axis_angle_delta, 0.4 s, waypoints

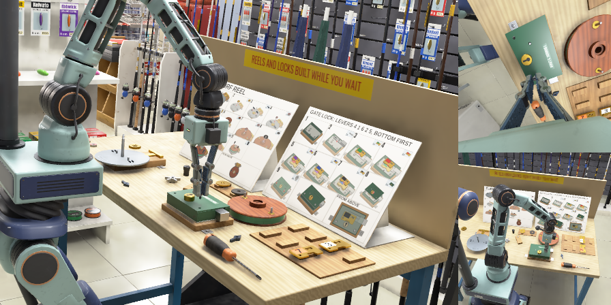R 303 -252 960, 1 0 -100, 100 -6 1, 9. Base. Camera -475 -1557 1480, 53 81 -27, 85 -52 9

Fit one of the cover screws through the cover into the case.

position: -0.6 -1.4 -0.9; rotation: -0.28 0.02 0.96 2.0; gripper: 0.0
base: 0.0 0.0 0.0
